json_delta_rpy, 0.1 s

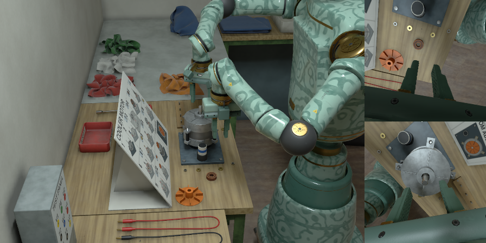R 482 17 187, -1 1 -100, 92 -40 -1, 50. L 443 211 173, 0 0 -100, -100 -4 0, 24. Base. Camera 634 1358 946, -5 -84 -53, -100 7 -1

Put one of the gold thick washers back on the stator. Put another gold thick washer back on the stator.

{"right": {"position": {"x": -12.9, "y": -12.9, "z": 5.2}, "rotation": {"roll": 0.0, "pitch": -0.2, "yaw": -2.7}}, "left": {"position": {"x": 5.1, "y": -3.0, "z": -8.3}, "rotation": {"roll": 0.0, "pitch": -0.2, "yaw": -4.3}}}
